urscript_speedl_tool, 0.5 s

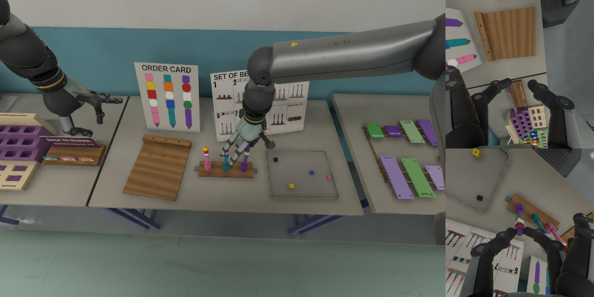R 89 569 355, 0 100 -2, -82 -1 -57, 12, tips 0 -16 145, 23 91 138, 0 14 147, -23 92 138. L -361 432 336, 1 100 0, -33 1 -94, 27, tips 0 23 144, 23 -100 131, 0 -22 146, -23 -102 129. Base. Head 2 59. Camera 767, 0 86 52, 100 0 0

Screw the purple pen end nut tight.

speedl(in_tool([-0.002, -0.001, 0.000, 0.00, 0.00, 2.02]), a=5) # right
rq_move(255) # right
set_thumb([0.000, 0.000, 0.000]) # right
set_index([0.000, 0.000, 0.000]) # right
set_middle([0.000, 0.000, 0.000]) # right
set_ring([0.000, 0.000, 0.000]) # right
speedl(in_tool([0.000, 0.000, 0.000, 0.00, 0.00, 0.00]), a=5) # left
rq_move(200) # left
set_thumb([0.000, 0.000, 0.000]) # left
set_index([0.000, 0.000, 0.000]) # left
set_middle([0.000, 0.000, 0.000]) # left
set_ring([0.000, 0.000, 0.000]) # left
set_base([0.000, 0.000, 0.000])
set_head([0.00, 0.00])
